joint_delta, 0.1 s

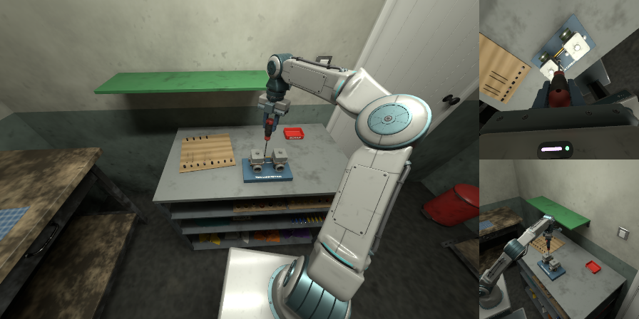R joints 29 40 70 77 -34 89 -115, 578 111 287, -5 2 -100, -47 -88 0, 31. Torso joints 510. Camera 3 161 672, 69 9 -72, 13 -99 0

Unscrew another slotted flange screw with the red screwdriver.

R498543558489438543251491
